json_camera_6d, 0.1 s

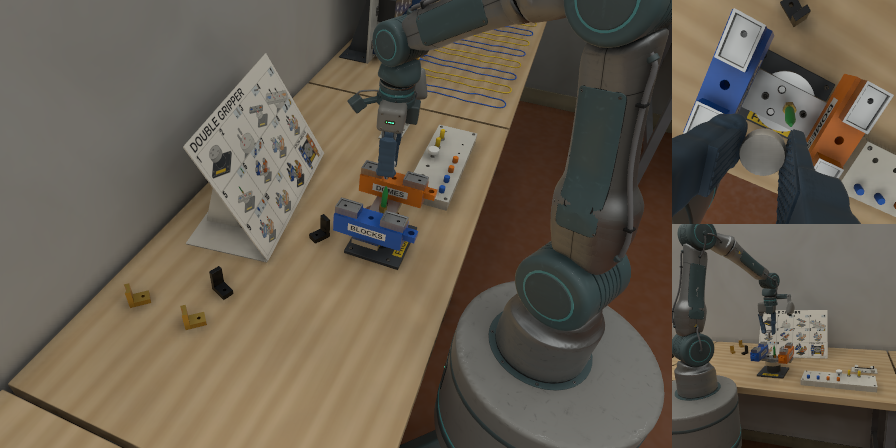R 104 -123 1060, -2 74 68, 23 -66 72, 28. Base. Camera 1695, 3 -74 -67
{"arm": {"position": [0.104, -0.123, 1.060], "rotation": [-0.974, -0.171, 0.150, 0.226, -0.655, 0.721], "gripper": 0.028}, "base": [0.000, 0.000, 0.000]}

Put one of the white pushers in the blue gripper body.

{"arm": {"position": [0.083, -0.082, 1.042], "rotation": [-0.934, -0.257, 0.247, 0.355, -0.620, 0.700], "gripper": 0.000}, "base": [0.000, 0.000, 0.000]}
